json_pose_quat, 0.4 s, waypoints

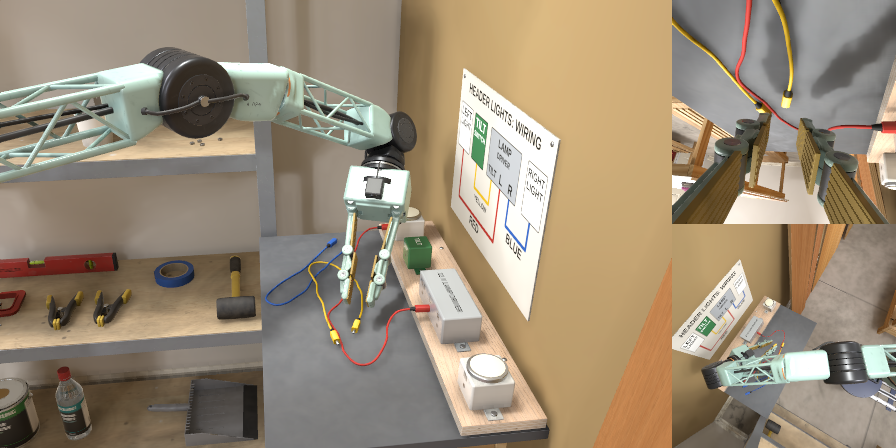R 854 337 65, -29 -73 -61, 93 -36 0, 32. Camera 694 -598 689, 11 88 -46, 99 -12 0
{"arm": {"position": [0.854, 0.337, 0.065], "rotation": [0.248, 0.742, 0.506, -0.363], "gripper": 0.032}}

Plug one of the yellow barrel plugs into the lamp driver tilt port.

{"arm": {"position": [0.850, 0.328, 0.030], "rotation": [0.246, 0.744, 0.503, -0.364]}}
